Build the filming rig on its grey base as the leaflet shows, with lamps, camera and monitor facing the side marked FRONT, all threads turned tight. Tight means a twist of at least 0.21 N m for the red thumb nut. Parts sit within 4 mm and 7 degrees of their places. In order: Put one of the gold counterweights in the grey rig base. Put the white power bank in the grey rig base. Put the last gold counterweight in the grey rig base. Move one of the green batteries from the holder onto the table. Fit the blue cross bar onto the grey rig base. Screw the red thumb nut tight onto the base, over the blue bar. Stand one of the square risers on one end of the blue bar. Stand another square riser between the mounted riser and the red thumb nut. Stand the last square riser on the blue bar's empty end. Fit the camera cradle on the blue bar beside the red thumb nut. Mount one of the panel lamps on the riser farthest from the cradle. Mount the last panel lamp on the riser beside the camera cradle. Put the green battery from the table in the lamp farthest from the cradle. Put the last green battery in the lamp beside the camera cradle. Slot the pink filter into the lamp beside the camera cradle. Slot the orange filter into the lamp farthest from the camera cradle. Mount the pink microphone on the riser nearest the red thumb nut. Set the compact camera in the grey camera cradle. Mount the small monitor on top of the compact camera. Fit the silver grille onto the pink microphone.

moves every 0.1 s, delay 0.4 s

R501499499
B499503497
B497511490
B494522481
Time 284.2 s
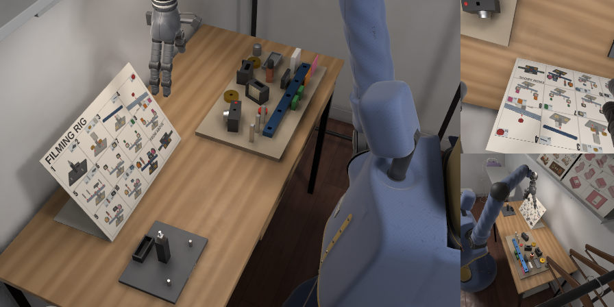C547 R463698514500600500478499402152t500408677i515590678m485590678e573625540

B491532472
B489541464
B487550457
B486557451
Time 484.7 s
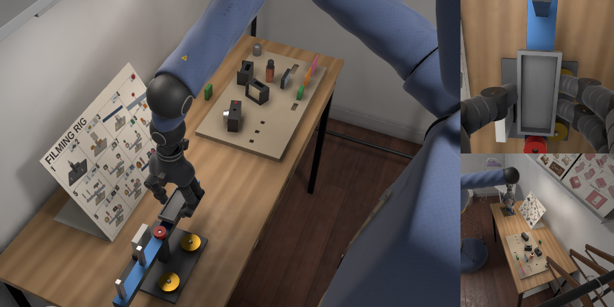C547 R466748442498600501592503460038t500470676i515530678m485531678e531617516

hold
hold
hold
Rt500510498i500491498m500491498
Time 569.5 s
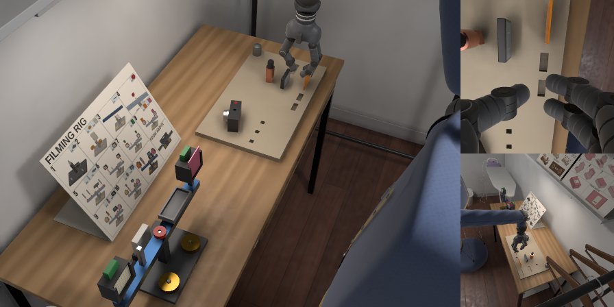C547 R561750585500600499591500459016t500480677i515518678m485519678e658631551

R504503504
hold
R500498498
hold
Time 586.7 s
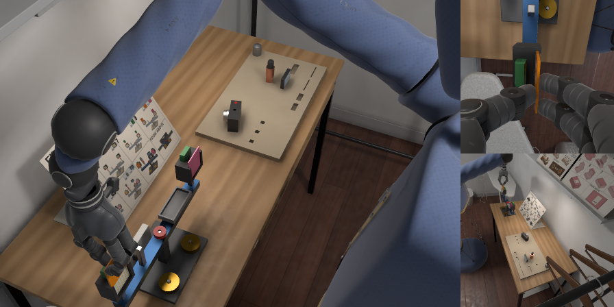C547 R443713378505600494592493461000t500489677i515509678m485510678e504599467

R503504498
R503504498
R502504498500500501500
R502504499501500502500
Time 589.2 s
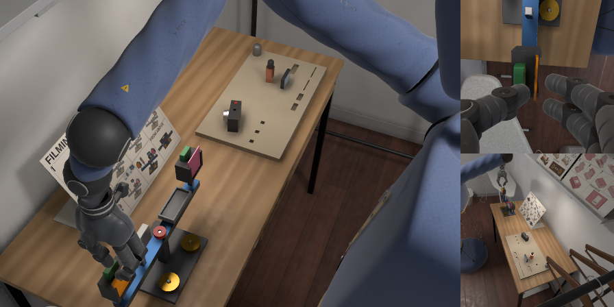C547 R446715380501600496592498460020t500478677i515520678m485520678e506598470

R530505542500499499500
R529505542
R529506542501499499500
R529506542501498500500e531501537
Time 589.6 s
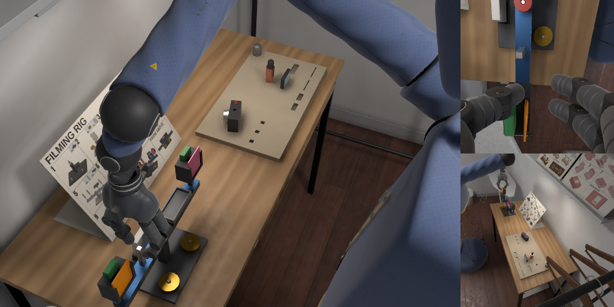C547 R459718400500600496592498461028t500474677i515524678m485525678e515598487

R529505542e534500536
R529505542501499499500e534502535
R529505542501498499500e535504534
R529506541e537505533
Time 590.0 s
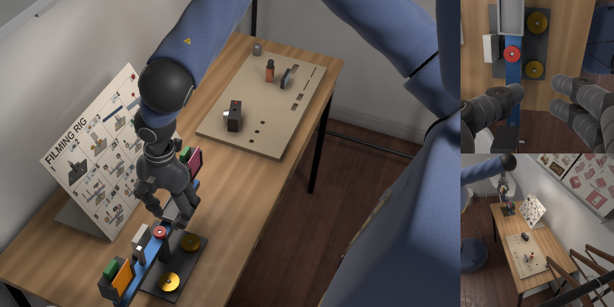C547 R470720417500600496593499462028t500474677i515524678m485525678e529599505

R529506541501499499500e539505532
R529505542501498499500e541505531
R529505542e543506530
R529506541501499500500e545507528
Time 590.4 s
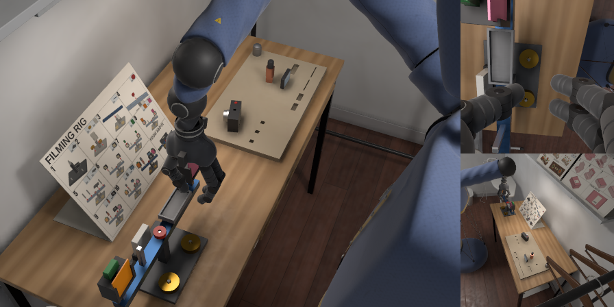C547 R485724439500600497593499465028t500474677i515524678m485525678e545600520

R528506542501498500500e546508526
R528505542e547507524
R526505543501499499500
R524505544501498500500
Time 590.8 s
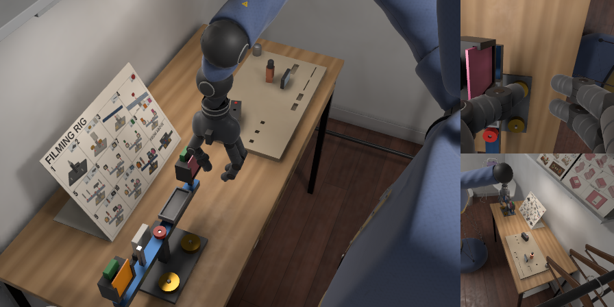C547 R496726456500600497594499467028t500474677i515524678m485525678e564603533

R522505545
R521505546501499500500e545510514
R517506547501499499500e541508511
R514505548501498499500e538510510
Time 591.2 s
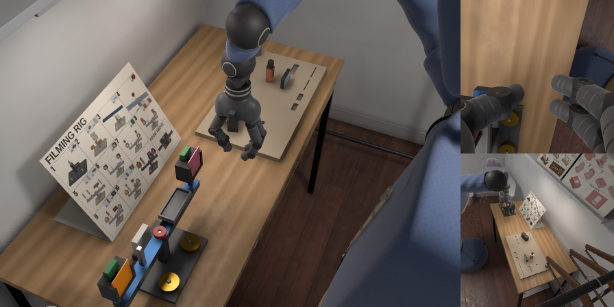C547 R508729476500600497595499469028t500474677i515524678m485525678e586606543

R511505549501498500500e536512509
R510505550e533511507
R510506550502499500500e530511506
R509505550502498500500e527511505
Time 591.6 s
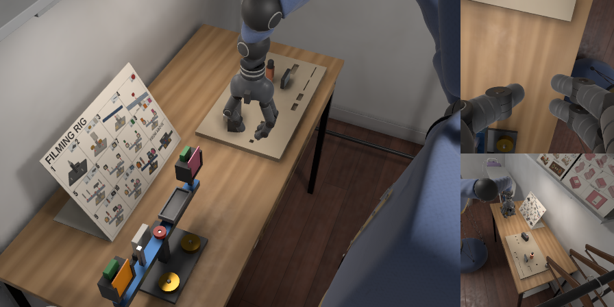C547 R516732498501600497596499472028t500474677i515524678m485525678e605611549

R509505550e525510504
R508505549502499500500e521509503
R508505549502498500500e520509503
R508504550e516508502
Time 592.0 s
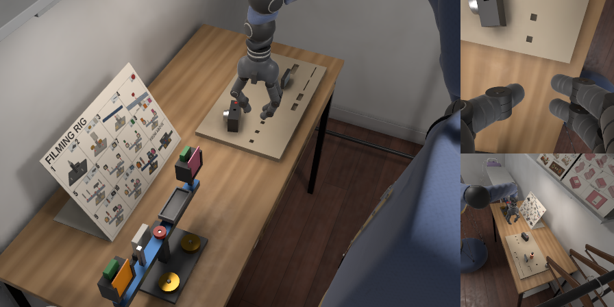C547 R520735521501600498597499474028t500474677i515524678m485525678e618615552

R509505550501499500500e515508502
R509505550502499501500e513509502
R509505550502499501500e509506501
R509505550502498500500
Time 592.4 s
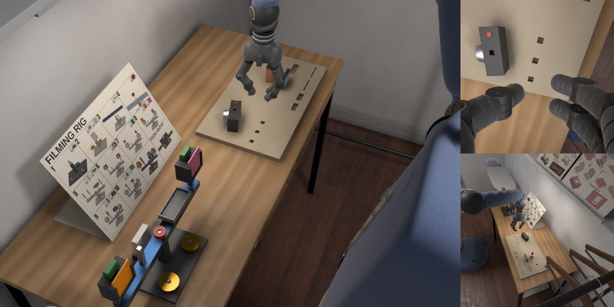C547 R525738546501600498597499476028t500474677i515524678m485525678e627618553

R508504550
R508504550
R509505549
R509506549501499500500e493506502
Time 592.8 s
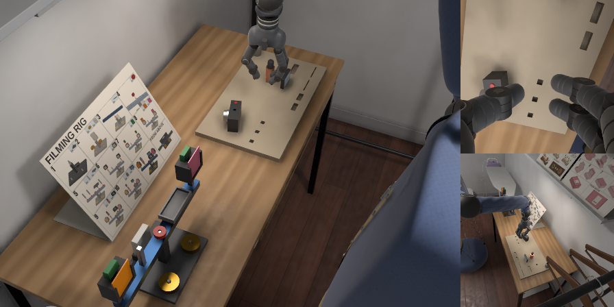C547 R529741566500600499598500479028t500474677i515524678m485525678e631621553

R508507547e490506502
R506507542e488507502
R504508529e490508502
R502507516e492508502
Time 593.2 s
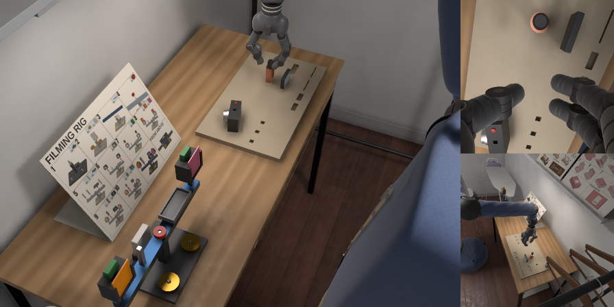C547 R534745592500600498598500480028t500474677i515524678m485525678e630624554

R501503506e495505501
Re496503501
hold
hold
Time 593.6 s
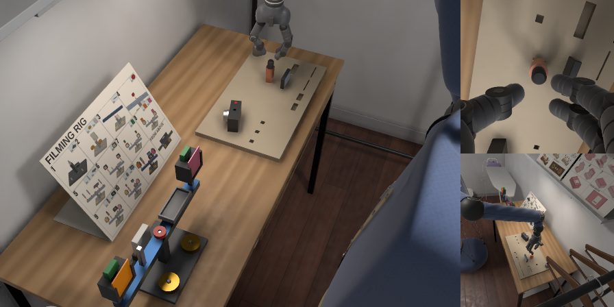C547 R536748603500600499598500480028t500474677i515524678m485525678e627626554

hold
hold
R499498498
hold
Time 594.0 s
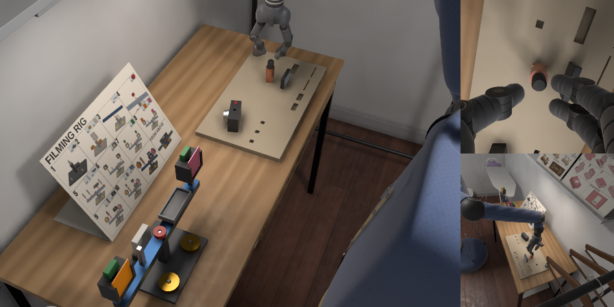C547 R536749604500600500598500480028t500474677i515524678m485525678e627626555

hold
hold
R500502498
R500508498e498515503
R501517498e500522504
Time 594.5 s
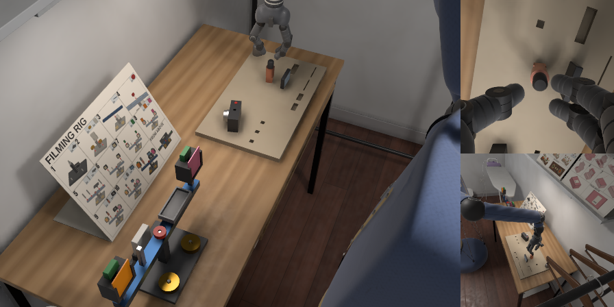C547 R535749604500600500598500480028t500474677i515524678m485525678e627626555

R501522499500501501500e498521504
R500518499
R500512498
R500504498
hold
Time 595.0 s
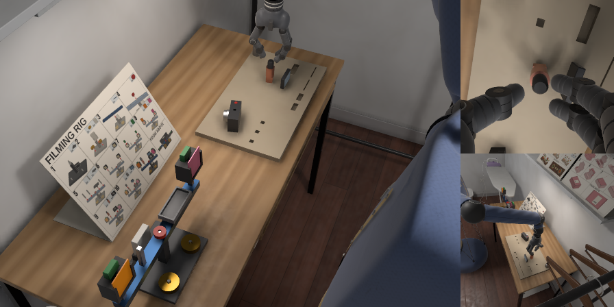C547 R535756604500600499598500479028t500474677i515524678m485525678e627632556

hold
Rt500506500i500494500m500495500
hold
Ri500494500m500495500
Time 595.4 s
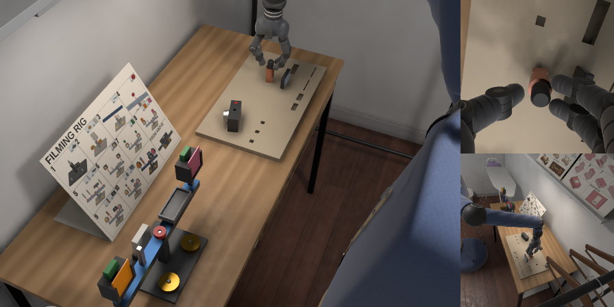C547 R535760604500600499598500479028t500474677i515524678m485525678e627634556

Rt500506500i500494500m500495500
Rt500505500i500494500m500495500
Rt500505500i500494500m500495500
Rt500501499i500498499m500499499
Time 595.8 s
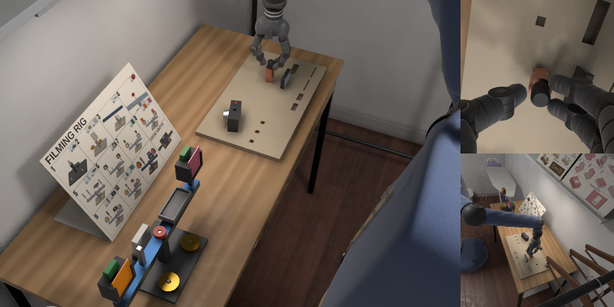C547 R535760604499600499598500479019t500479677i515520679m485521678e627634556

Rt500506497i500495497m500496498
Rt500511495i500491496m500492497
Rt500515494i500488495m500490496
R500498498i500489496
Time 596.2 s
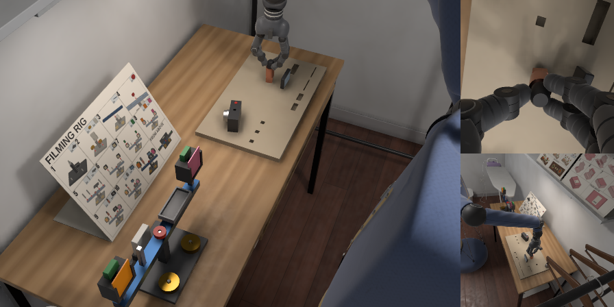C547 R535760604499600500598500479012t500482677i515516679m485517679e627634556

Rm500490496
hold
hold
R500492497
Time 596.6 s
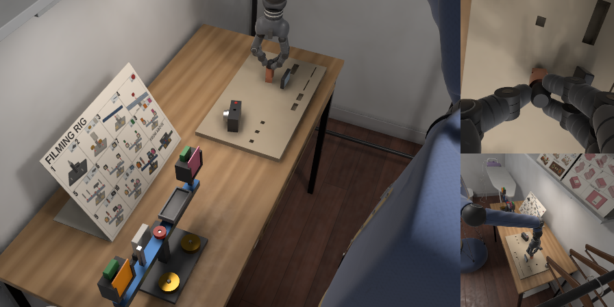C547 R535760604500600499598500479009t500484676i515514678m485517678e627634556

R498485492
R494482476
R491482460
R488484451
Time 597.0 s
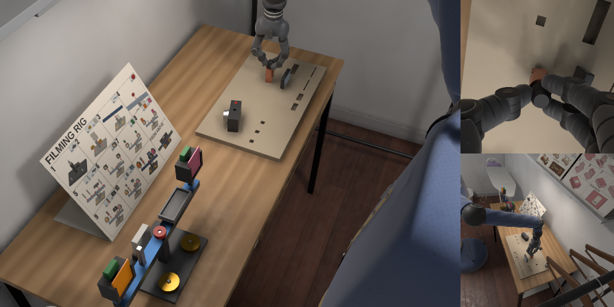C547 R535760603500600499598500479009t500484676i515514678m485517678e627634556

R487486448e498494499
R487487447e495494499
R486487448499501500500e494495499
R487488447499502500500e491495499
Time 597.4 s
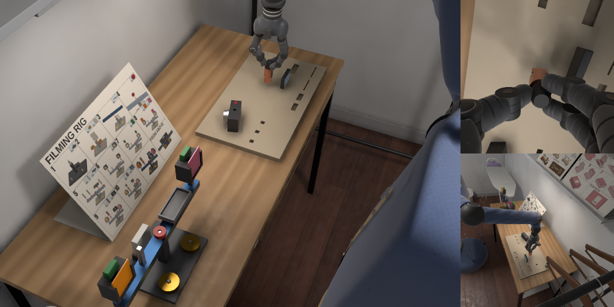C547 R532753592499600500598501479009t500484676i515514678m485517678e630631555

R487488447
R487488447499501500500
R487488447499502500500
R487488447499502499500e482493499
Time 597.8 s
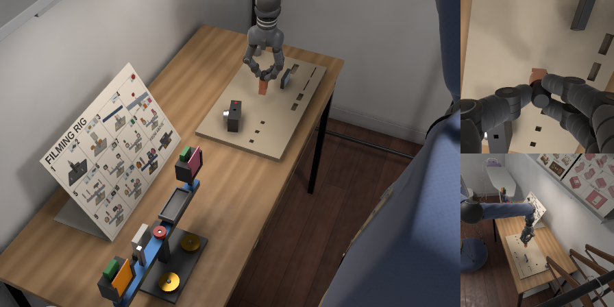C547 R526748569499600500598501478009t500484676i515514678m485517678e629627555

R486487447e481492499
R486487447499501500500e479493498
R487488448499502500500e477493497
R487488448499502500500e476494497
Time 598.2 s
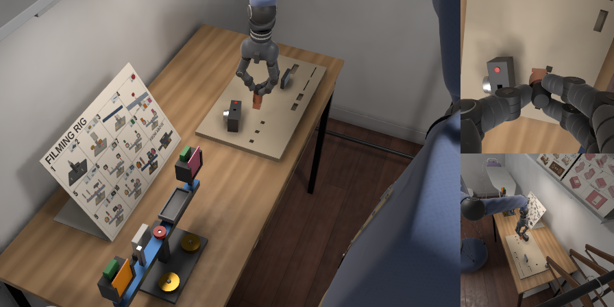C547 R520743543500600500597501475009t500484676i515514678m485517678e623624554

R487488447499502500500e473490495
R487488447e469477490
R487488447499501500500e466475487
R487487447499502500500e466483488
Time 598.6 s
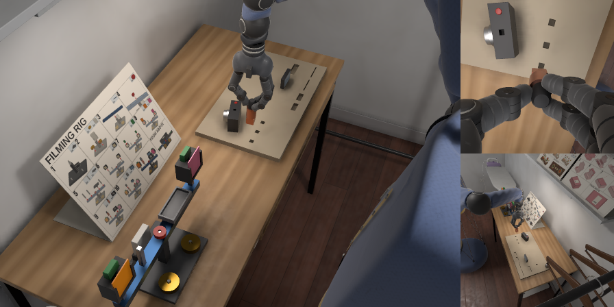C547 R514738521499600500596501473009t500484676i515514678m485517678e612620553

R487488448e466490489
R487488448499502500500e466492489
R487488448e464492487
R486488447499501500500e463491485
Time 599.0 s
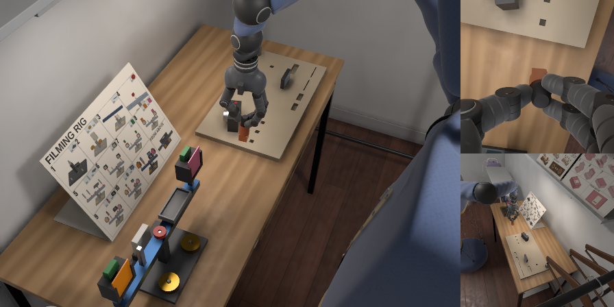C547 R508733498500600501595501470009t500484676i515514678m485517678e596610548

R486488447499502500500e462492483
R487488448e462492481
R485488449499501500500e462492479
R482488450499502500500e461493476
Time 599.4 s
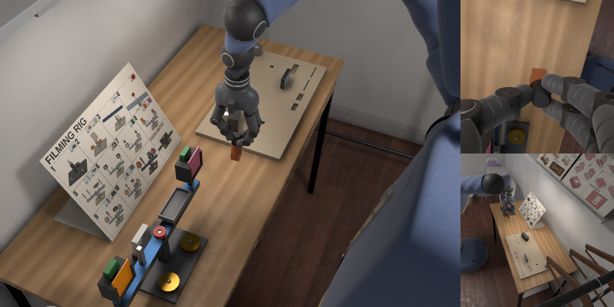C547 R502729475499600500595501468009t500484676i515514678m485517678e579605541

R479488451e460494474
R475488453500501500500e460494472
R471489455500502500500e461495471
R467489458e463497470
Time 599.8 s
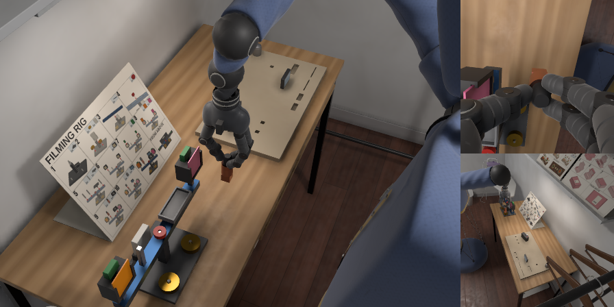C547 R496725455500600500594500466009t500484676i515514678m485517678e560600530

R465489460499501500500e466497470
R463489462e467497468
R462489463500501501500e468498468
R461489463e469499466
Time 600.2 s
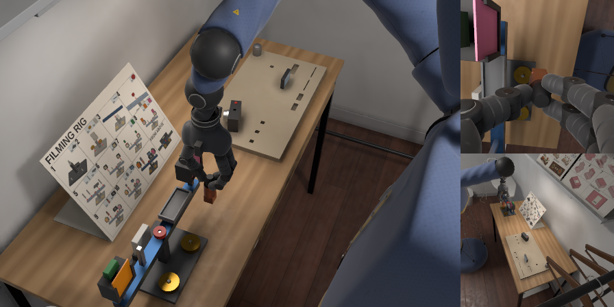C547 R484720435500600500593500463009t500484676i515514678m485517678e542597515

R461490463500501501500e471500465
R463492464e473501466
R466495467e475502468
R475499476e482504477
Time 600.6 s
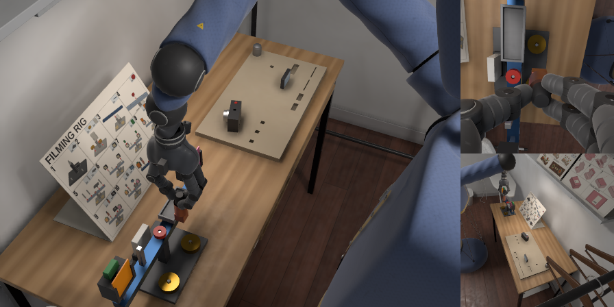C547 R468716419500600500592500462009t500484676i515514678m485517678e527595500

R485503485e489506488
R495502493e495505496
Re499502501
hold
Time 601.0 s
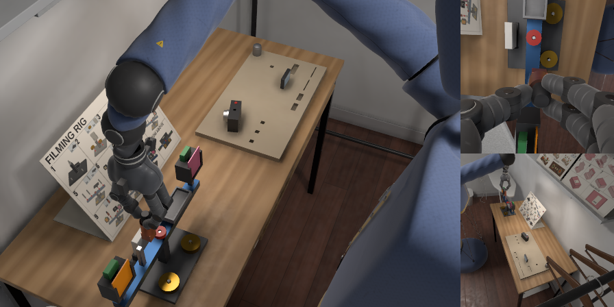C547 R452713404500600500592500461009t500484676i515514678m485517678e516595485

R501499499
hold
R500499499
hold
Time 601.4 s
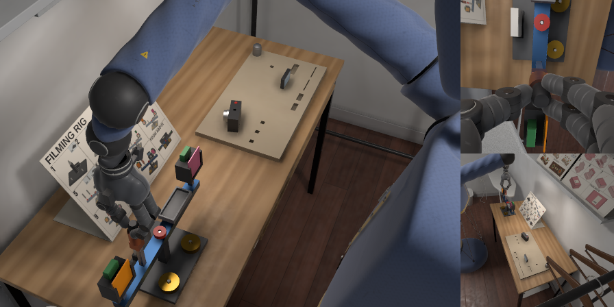C547 R449714402500600500592500461009t500484676i515514678m485517678e514596484

hold
R501499499
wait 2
R500499499
R499501500499501498500
R499503501498501497500
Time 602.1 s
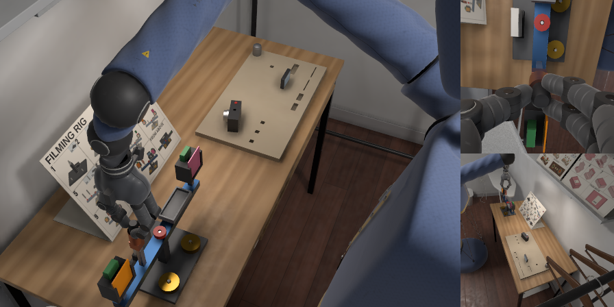C547 R449714402500600500592500461009t500484676i515514678m485517678e515596484

R499504501499501498500
R500504499
R501504498i500491497m500489496
R501504498
R501505499
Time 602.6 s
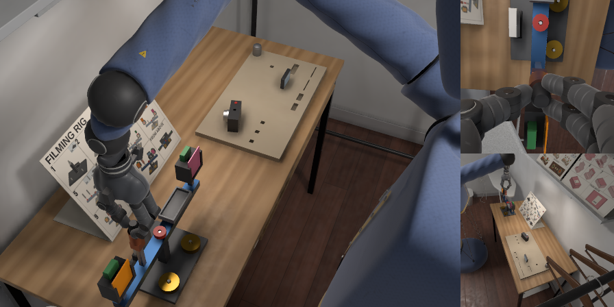C547 R449716403502600498592497460009t500484676i515514678m485517678e514598485

R500505499
R500504499
R501504499
R501504498
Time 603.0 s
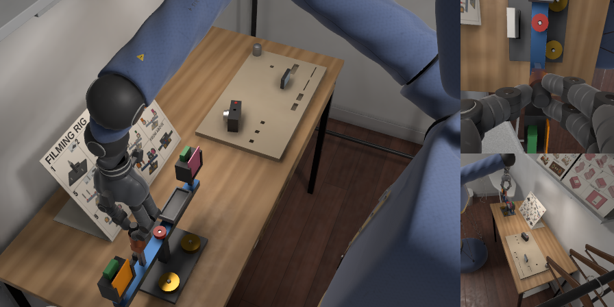C547 R449718403503600498592497460009t500484676i515514678m485517678e513599485

R501504498
R501504499
R501504499
R500502499
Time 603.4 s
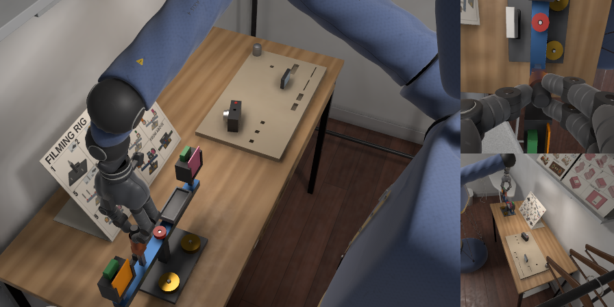C547 R449721403503600498592497460009t500484676i515514678m485517678e513601485

R500499499
hold
hold
R501499498
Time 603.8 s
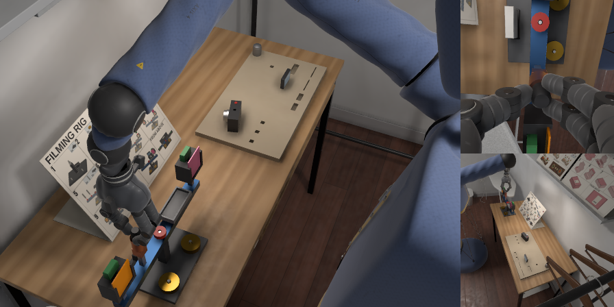C547 R449722403502600498592497460009t500484676i515514678m485517678e512602485

hold
hold
Rt500507497i500494498m500493497
Rt500501500i500499500m500499500
Rt500499500i500501500m500501500
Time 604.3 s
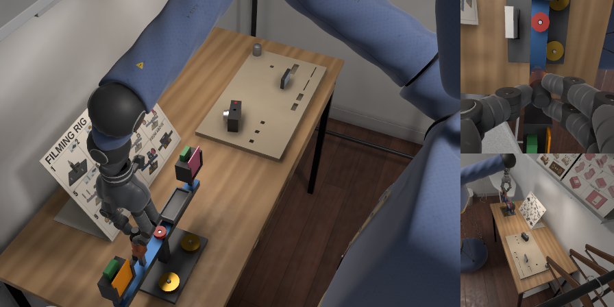C547 R449722403502600498592497460009t500484676i515514678m485517678e512602485

Rt500498500i500503500m500503500
Rt500497500i500504500m500504500
Rt500494500i500508500m500506500
Rt500494500i500507500
Ri500504500m500502500
hold
Rm500499500
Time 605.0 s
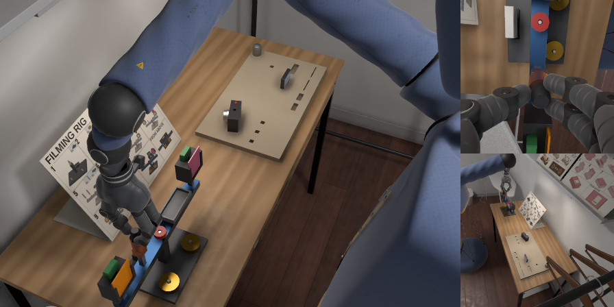C547 R449722403502600498592497460016t500481677i515518678m485520678e512602485

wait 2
R500492499
R500483500t500496500i500504500m500504500
R501473509500501500500t500487500i500513500m500512500
R501469520500503500500t500481500i500520500m500519500e520473508
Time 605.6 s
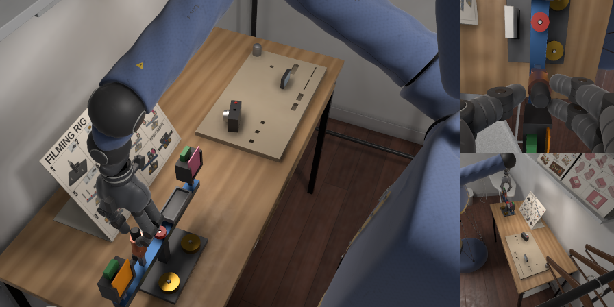C547 R449722403502600498592497460025t500476677i515523678m485523678e512602485

R502480535500508500500m500516500e525472513
R503496546500513500500e524490524
R502506546500516500500
R501510541500517500500
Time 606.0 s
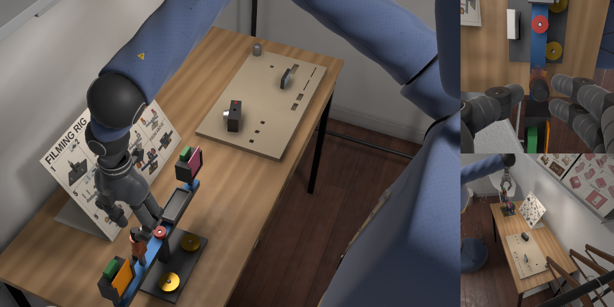C547 R449712407502600498591497458046t500464677i515534679m485533678e518594487

R501509534501518500500
R502508529501519500500
R502507526501518500500
R502507527501518500500
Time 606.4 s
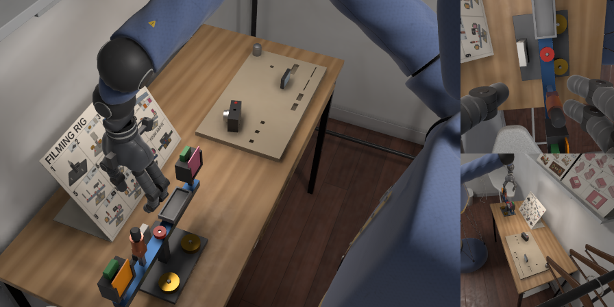C547 R450712425502600497581497441064t500456677i515543678m485542678e527594499

R501508528501518500500
R501508528501518500500e510510516
R501508527501519500500e511509516
R501507527501519500500
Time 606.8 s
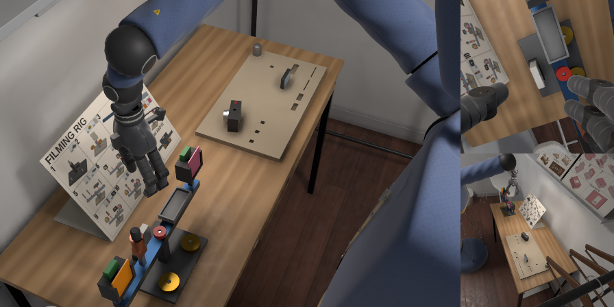C547 R451717440501600497559497419064t500456677i515543678m485543678e532599508

R501507527501518500500
R501507527500518500500
R502508527500518500500
R503507528501518500500e512501510
